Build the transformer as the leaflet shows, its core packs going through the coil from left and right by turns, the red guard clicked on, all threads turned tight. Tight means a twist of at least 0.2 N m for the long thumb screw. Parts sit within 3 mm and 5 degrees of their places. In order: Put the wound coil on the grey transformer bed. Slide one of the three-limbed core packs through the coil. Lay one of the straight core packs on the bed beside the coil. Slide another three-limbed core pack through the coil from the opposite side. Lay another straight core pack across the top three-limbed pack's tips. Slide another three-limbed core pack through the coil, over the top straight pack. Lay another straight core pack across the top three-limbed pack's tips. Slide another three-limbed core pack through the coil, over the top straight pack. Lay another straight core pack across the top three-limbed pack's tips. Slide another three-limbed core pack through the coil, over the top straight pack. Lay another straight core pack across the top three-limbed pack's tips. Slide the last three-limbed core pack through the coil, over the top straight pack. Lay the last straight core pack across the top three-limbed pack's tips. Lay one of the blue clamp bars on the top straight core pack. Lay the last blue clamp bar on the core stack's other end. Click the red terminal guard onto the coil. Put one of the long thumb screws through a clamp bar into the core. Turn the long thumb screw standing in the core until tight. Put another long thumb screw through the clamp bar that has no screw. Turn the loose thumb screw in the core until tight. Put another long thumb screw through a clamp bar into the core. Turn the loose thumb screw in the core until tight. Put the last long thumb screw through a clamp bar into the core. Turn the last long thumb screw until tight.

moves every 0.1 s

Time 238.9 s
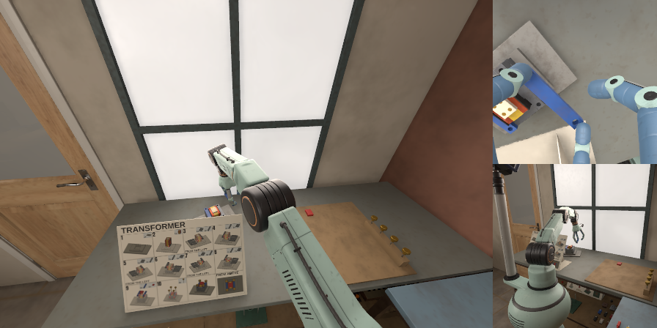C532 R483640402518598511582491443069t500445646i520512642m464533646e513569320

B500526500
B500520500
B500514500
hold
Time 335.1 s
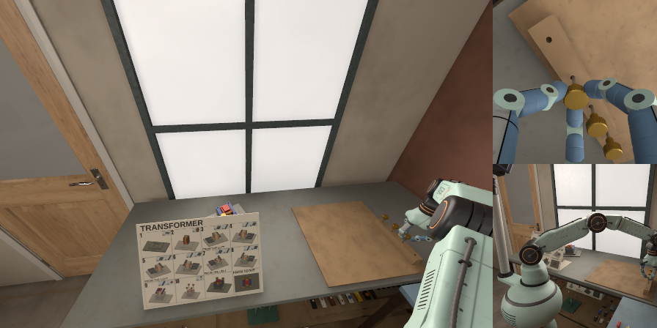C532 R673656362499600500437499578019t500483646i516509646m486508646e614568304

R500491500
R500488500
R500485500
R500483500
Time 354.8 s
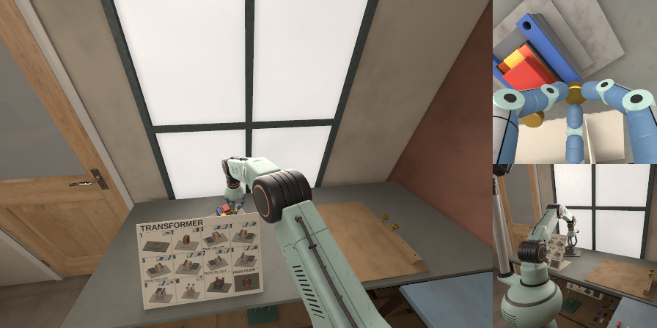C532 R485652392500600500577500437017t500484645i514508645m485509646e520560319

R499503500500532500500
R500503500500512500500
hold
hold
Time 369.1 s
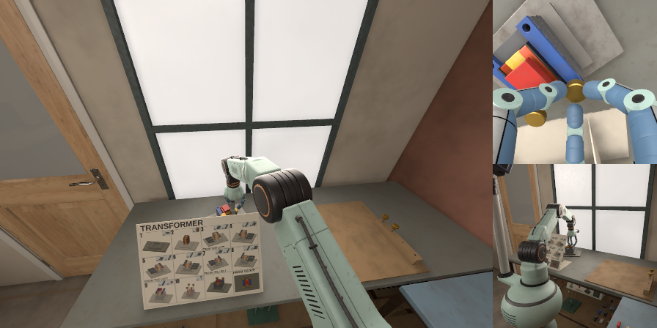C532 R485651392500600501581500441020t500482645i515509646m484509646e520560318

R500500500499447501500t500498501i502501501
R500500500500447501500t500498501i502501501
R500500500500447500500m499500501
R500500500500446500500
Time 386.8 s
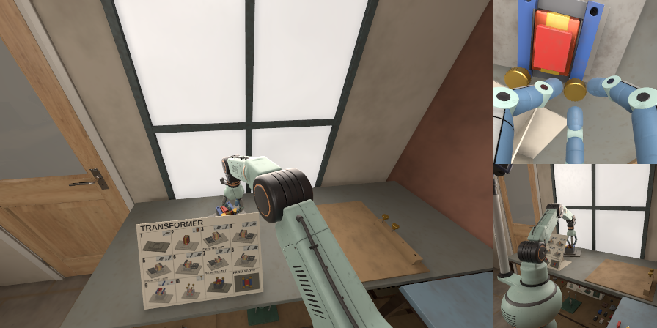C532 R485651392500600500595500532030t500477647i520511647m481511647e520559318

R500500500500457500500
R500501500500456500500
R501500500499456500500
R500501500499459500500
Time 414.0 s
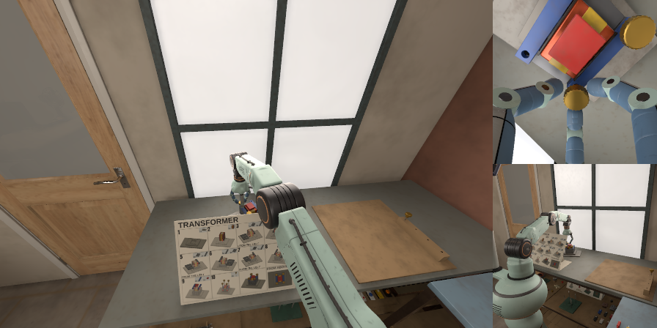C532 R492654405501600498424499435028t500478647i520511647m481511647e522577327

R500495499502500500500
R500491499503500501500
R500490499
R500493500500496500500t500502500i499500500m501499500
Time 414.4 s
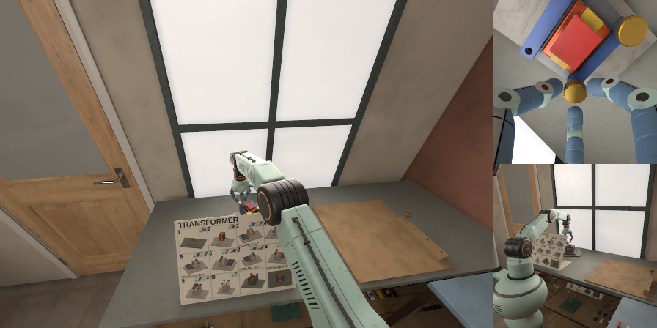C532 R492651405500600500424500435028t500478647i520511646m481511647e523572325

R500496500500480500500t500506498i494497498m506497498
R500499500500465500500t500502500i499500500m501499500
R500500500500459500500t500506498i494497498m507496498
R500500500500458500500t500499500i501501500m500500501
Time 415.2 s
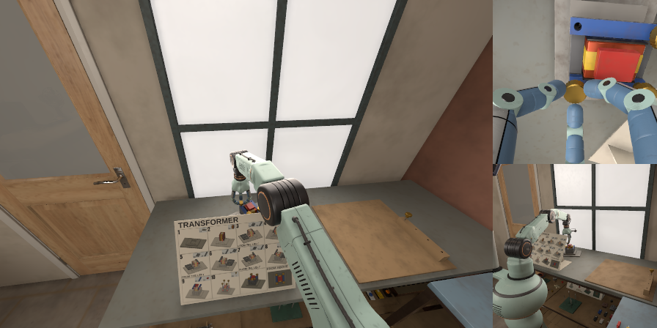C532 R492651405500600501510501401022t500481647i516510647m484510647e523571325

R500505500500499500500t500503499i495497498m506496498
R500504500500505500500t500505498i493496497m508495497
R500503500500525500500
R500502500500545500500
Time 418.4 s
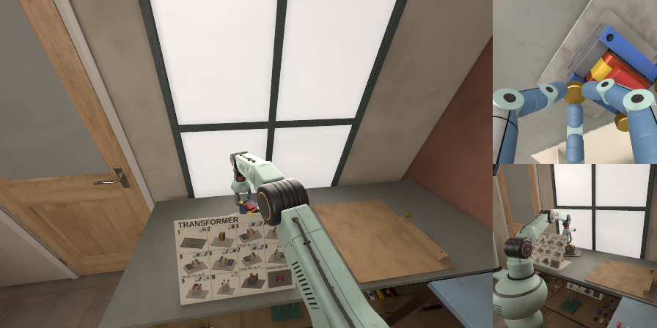C532 R492652405500600500559500420018t500483646i514508645m485509646e523572325

Ri496498499m506494497
hold
R500501501t500503499i497499500m504496498
R500498501t500501500i499500500m501499500
R500495501500496500500t500499500i501501500m499501500
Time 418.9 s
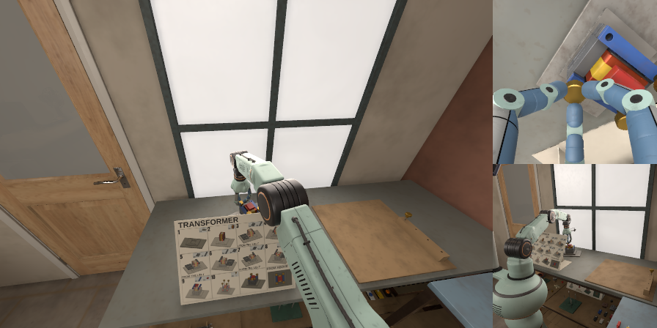C532 R492651405500600500560500420018t500483646i514508646m485508646e523572325

R500495501500476500500t500497500i502501499m498502500
R500497500500456500500m497502500
R500499500500448500500i502501500m497502500
R500500500500446501500t500499500i502501501
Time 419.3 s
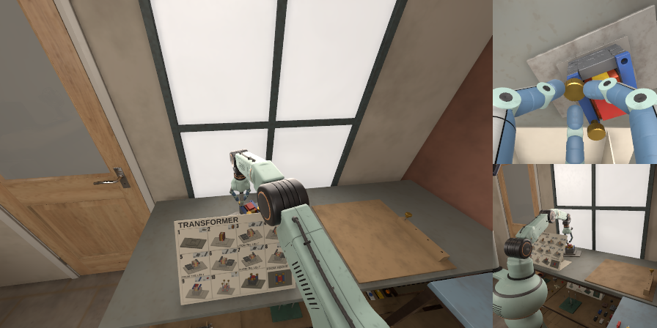C532 R492650405500600500596500473024t500480646i516509645m482510646e523572325

R500501500499446501500i502501501
R500500500500446500500t500499500i502501501
R500500500500447500500
R500500500500446500500
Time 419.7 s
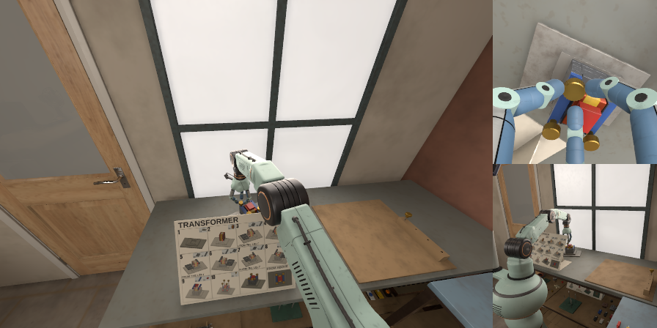C532 R492650405500600500585500552026t500479646i518510646m482511646e523572325

R500501500499447500500
R500500500499446500500
R500500500499446500500
R500500500500446501500
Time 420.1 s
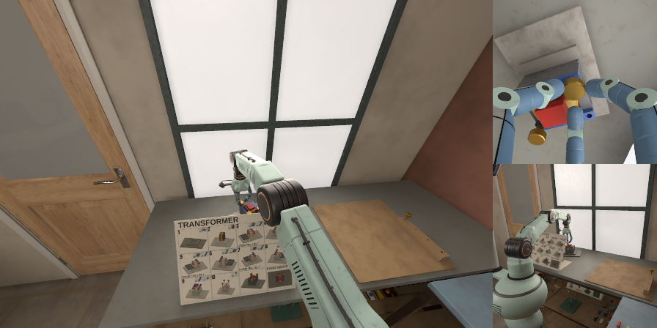C532 R492650405500600500520500598026t500479646i518510646m482511646e523572325

R500500500500446501500
R500500500500446500500
R500500500499446500500
R500500500499446500500
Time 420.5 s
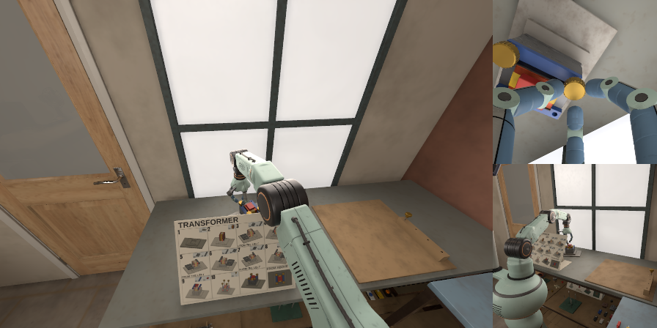C532 R492650405500600499441500581026t500479646i518510646m482511646e523572325

R500500500500447500500
R500500500500446500500
R500500500500446500500
R500500500500447500500
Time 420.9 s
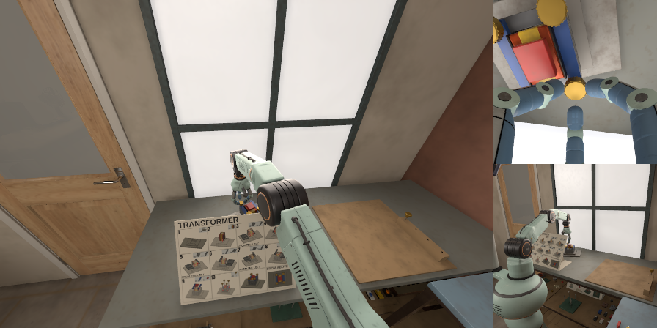C532 R492650405500600500401500512026t500479646i518510646m482511646e523572325

R500500500499446500500
R500500499499446500500
R500501500500446500500t500503499i495497498m505497498
R500500500500446500500t500500501i500500501m500499500
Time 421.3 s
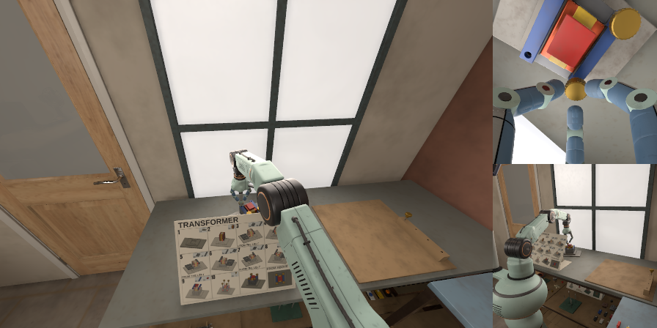C532 R492650405500600500417501444025t500479646i518510646m482510646e523572325

R500500500499446500500t500504499i494497498m506497498
R500500500500447501500t500499501i501501501m498501501
R500500500500447501500t500504498i494497497m505497498
R500500500500451500500t500499501i501500501m498501501
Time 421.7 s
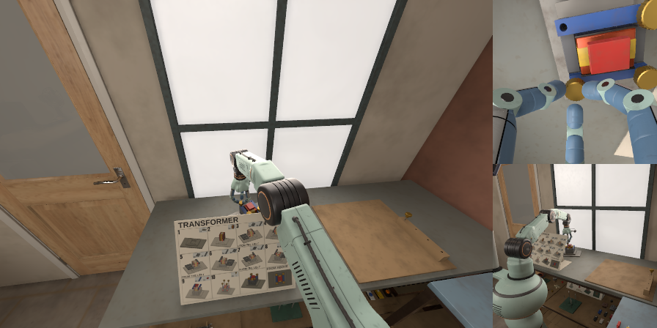C532 R492650405500600500494500400017t500482645i514508645m486508645e523571325

R500505500500472500500t500504498i496497498m504497498
R500507500500491500500t500502501i500500502m501500502
R500506500t500501500i498499500m502499500
R500505500500505500500t500502499i496498498m504498498
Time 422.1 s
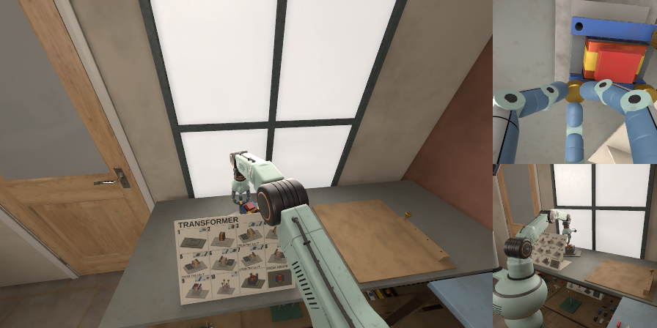C532 R491652405500600501510501401015t500484646i513507645m486507645e523572325

R500505500500525500500i496498498
R500505501500545500500
R499505501500554499500
R499505501500555499500
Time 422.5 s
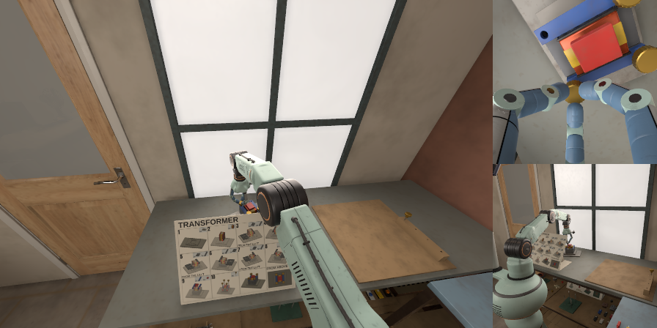C532 R491652405501600500447500415014t500485645i513506644m487508644e523572326

R500504501500555500500
R500504501500555500500m503498499
R500504501500555500500
R500504501501555499500
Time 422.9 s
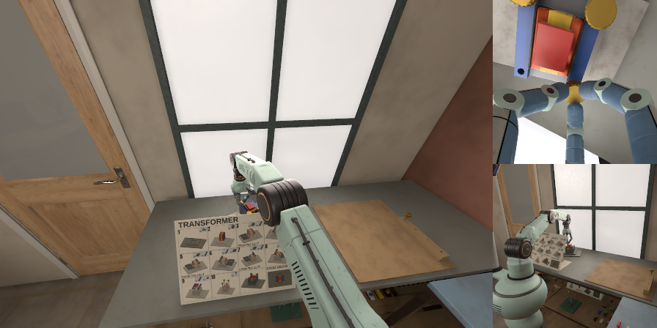C532 R491652405500600500402500480014t500485645i514505644m487508644e523573326

R500504501501555499500
R500504501500555500500
R501504501500556500500
R501504501500555500500
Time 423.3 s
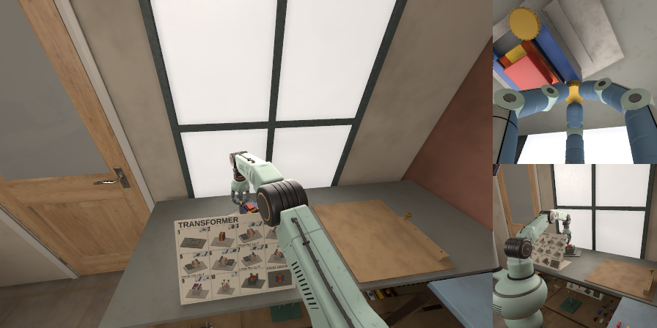C532 R491652405500600500419500559014t500485645i514505644m487507644e523573326

R500504501500555500500
R501504501500555499500
R501504501500555499500
R501504500500555500500
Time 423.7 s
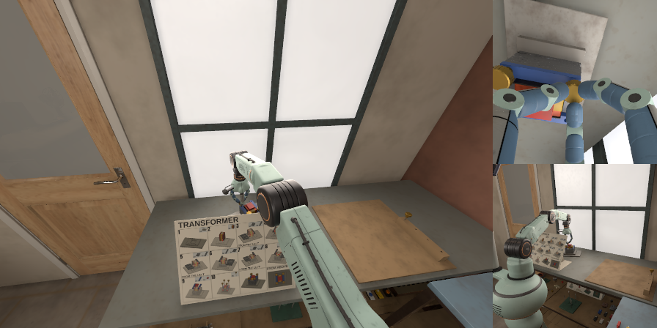C532 R491652405500600500488500599014t500485645i513505644m487507644e523573326

R501504500500555500500
R500504500500555499500
R500504500500554499500
R500504500500555500500
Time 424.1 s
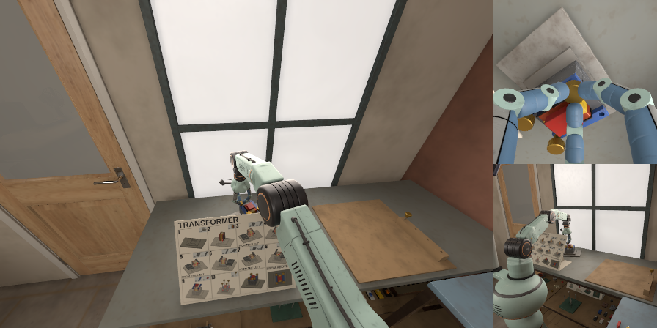C532 R491652405500600500564500577014t500485645i513505644m487507644e523573326

R500504500500555500500
R500504500500555500500
R500504500500554500500
R500504500500555499500
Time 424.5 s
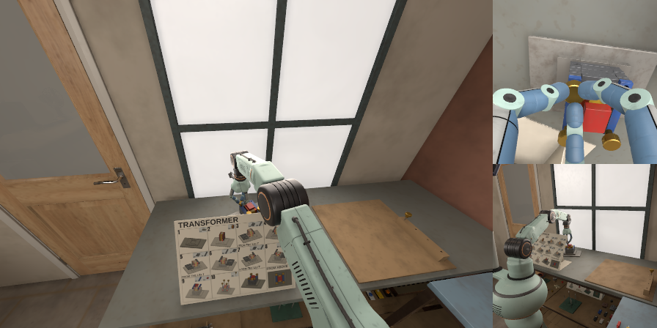C532 R492652405499600500600501505014t500485644i513505644m487507644e523572325

R499504500500556499500
R499504500500555500500
R499504500500555500500
R499504500500549500500
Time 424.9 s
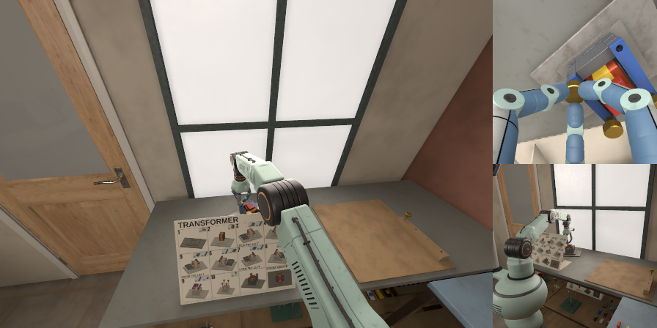C532 R491652405500600500572500430014t500485644i513505644m487508645e523572325

R499504501500530500500
hold
hold
R499503500500501500500
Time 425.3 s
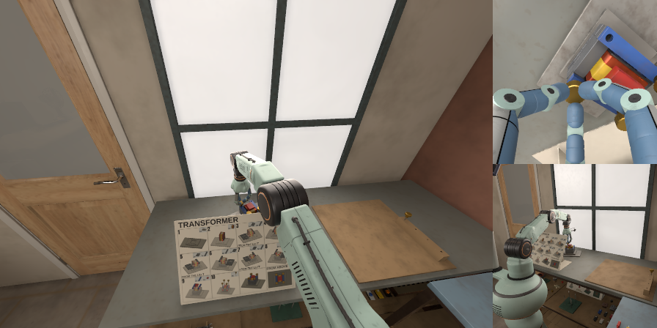C532 R492652405500600500559500420014t500485644i513505645m487508645e523572326

R500500500t500500501i497500499m502498499
R500497501500497500500t500497501i501503500m499500500
R500496501500478500500t500494502i504505502m495502502
R500497500500457500500i506504502m495503502
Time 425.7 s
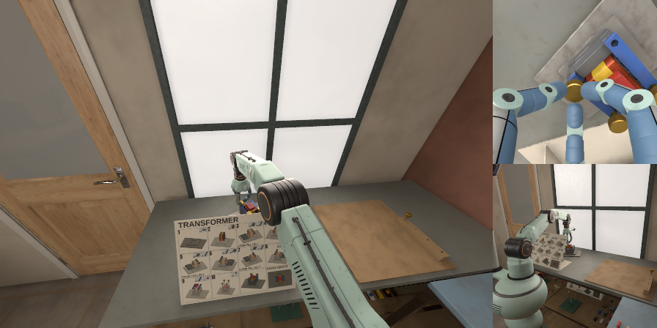C532 R492651405500600500577500436020t500481646i515509645m485509645e523572325

R500499500500448500500t500496501i505503502
R500500500500447500500
R500500500499446500500
R500500500499447500500
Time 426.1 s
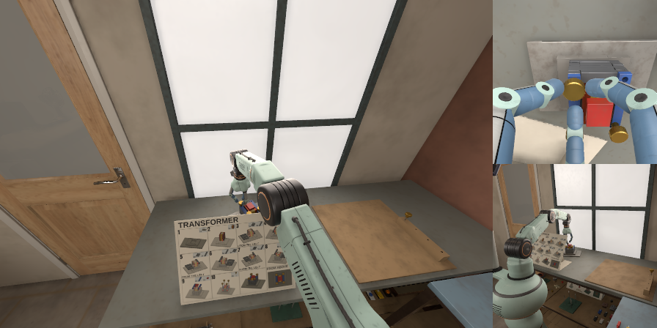C532 R492650405500600500599500512026t500479647i518511647m482511647e523572325

R500501500500447501500
R500500500500447501500
R500500500499446500500
R500501500499446500500
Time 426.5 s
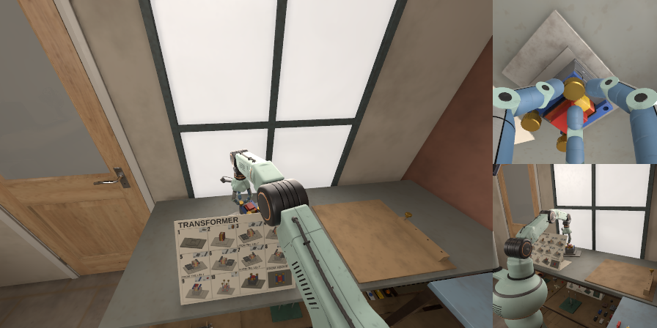C532 R492651405500600500559500581026t500479647i518511647m482511647e523572325

R500500500500446500500
R500499500500446500500
R500500499499446500500
R500501500499446500500
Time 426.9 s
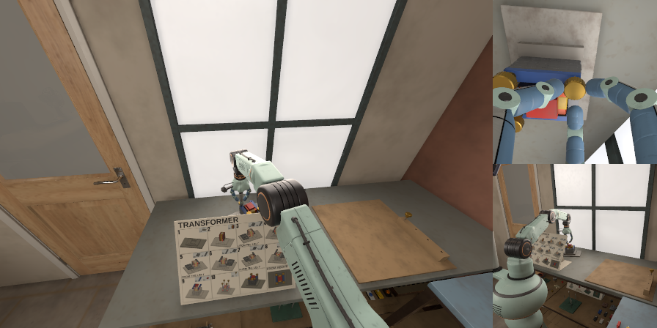C532 R492650405500600499481501598026t500479647i518511647m482511647e523572325

R500500500500447501500
R500500500500447501500
R500500500500446500500
R500501500499447500500
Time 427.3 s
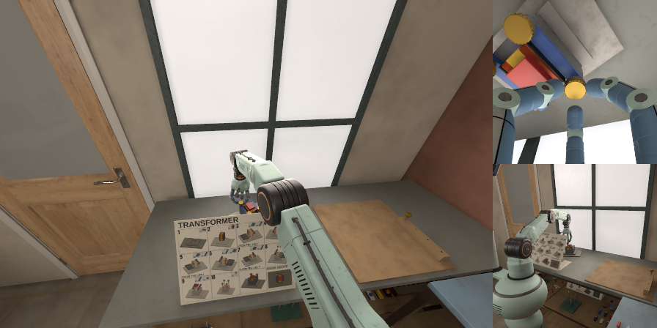C532 R492650405500600500415500552026t500479647i518511647m482511647e523572325

R500500500499447500500
R500500500500447500500
R500500500500446500500
R500500499500446500500t500501500i499499500m501499500
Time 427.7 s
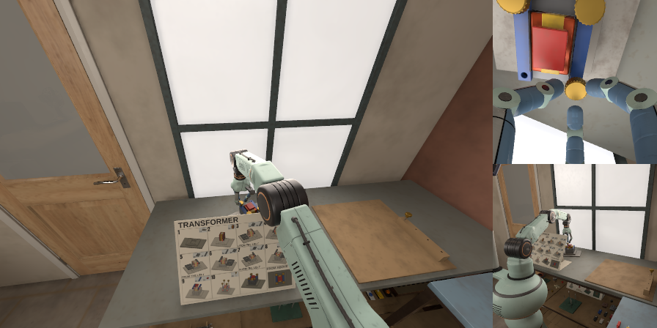C532 R492651405500600500404500473026t500479647i518511647m482511647e523572325

R500500500500446500500t500504499i494497498m505497498
R500500500500446500500t500501500i499500500m500499500
R500501500499446500500t500505498i494496497m506496497
R500500500499447500500t500499500i501500500m499500500
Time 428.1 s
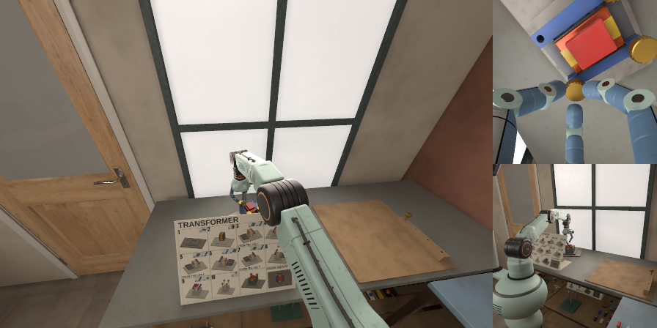C532 R492651405500600500454500411017t500482645i514508645m486508645e523572325

R500500500500447500500t500504499i495497498m505498498
R500500500500451501500t500506498i492496497m508496497
R500504500500469501500t500508497i490495496m509495496
R500507500500489500500t500500502i502501503m498501503
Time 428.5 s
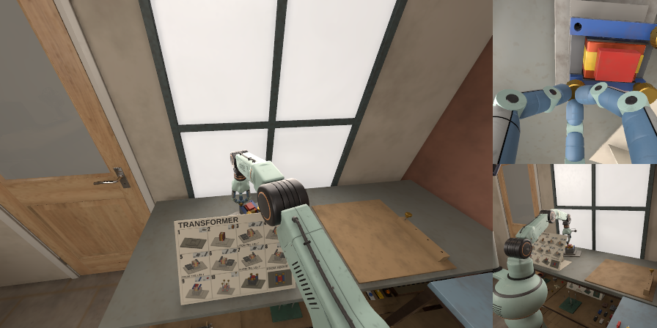C532 R492652405500600500510500401003t500488643i507504642m493504642e523572325

R500506500t500498501i503501502m497502502
R500505500500504500500t500502499i498498499m502499499
R500506500500523500500t500509496i492495496m508496496
R500505500500544500500t500507497i494497497m506497497
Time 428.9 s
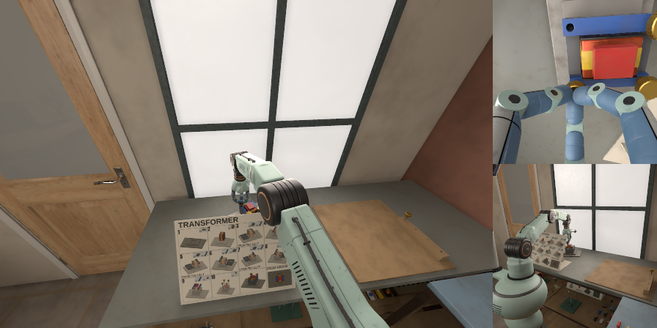C532 R492652405500600501488501401000t500490643i506503642m494503642e523572325

R500505500500553500500i494497498m506497498
R500505499500555499500t500503499i496499499m503498499
R499505499499555499500t500501500i498500500m502500500
R499505500499555500500t500500501i500501501m500501501
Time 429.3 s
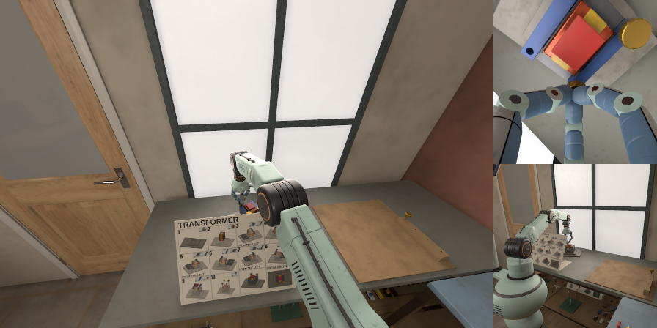C532 R492652405501600500419501441000t500489644i506502642m494503642e523572325

R499505500500555500500t500499501i502502502m498502502
R499505500500556500500t500498501i502503502m497503502
R499505500500555500500t500497501i503503502m496503502
R499506500500554500500t500497502i504504503m495503503
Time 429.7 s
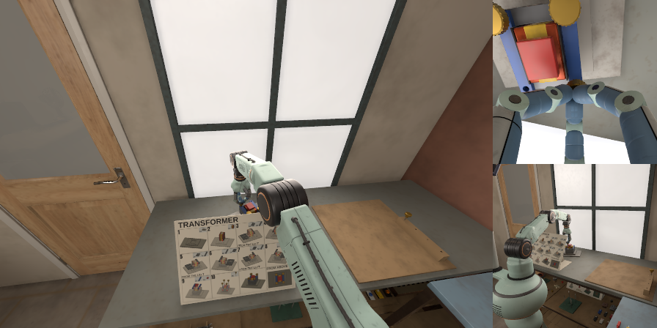C532 R492652405500600500402500520001t500489644i507502643m493503643e523573326

R499505500500555500500
R499505500500555500500
R499506501500555500500m496503503
R499506501500555500500i504505503m495503503
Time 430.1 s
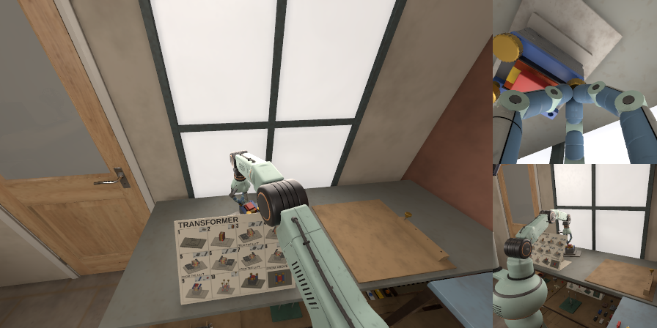C532 R492652405500600500447500585002t500488645i508502643m493503643e523573326

R499506501500554500500i503504503
R499506501500556500500
R499506501500556500500t500497501
R499506501500555500500i504504503
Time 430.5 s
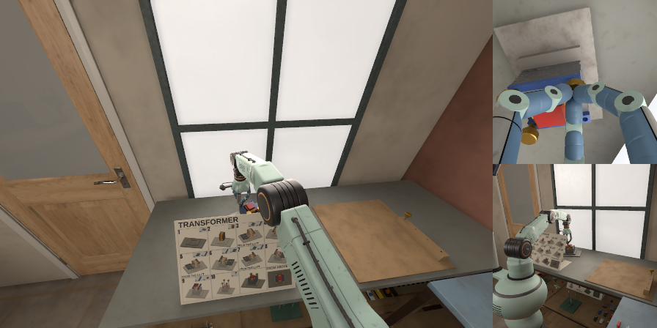C532 R492652405500600500527500596003t500488645i508502643m492503643e523573326

R499506501500555500500i505505503m496504503
R500506501500554500500
R501506501500555499500m495503503
R501506501500555499500t500499501
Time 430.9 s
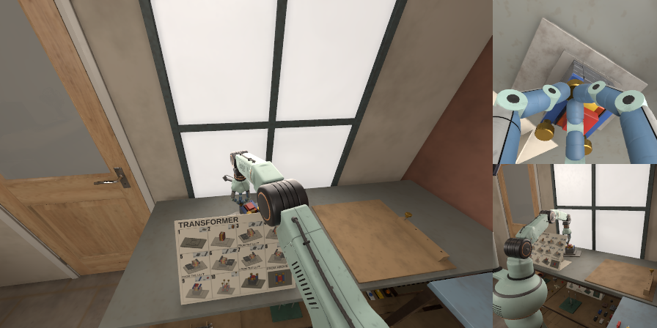C532 R491652405500600500589500546005t500486646i508502643m493505643e523573326

R501506501500555500500i504505503
R501506501500556500500t500500501m496502503
R501506501500555499500
R500506501500555499500m495503503
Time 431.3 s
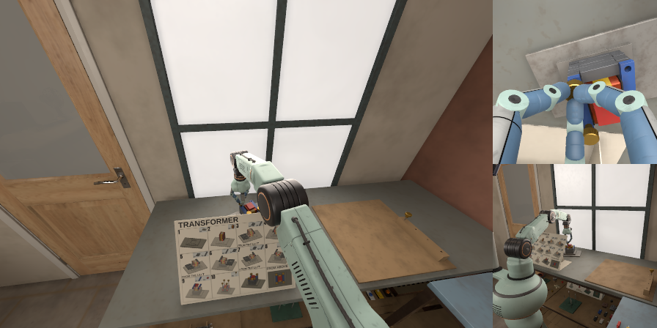C532 R491652405499600500597501476005t500486646i508503643m493504643e523572326

R500506500500555499500
R501506500500551500500
R501506500500532500500
R501506500500511499500t500499500
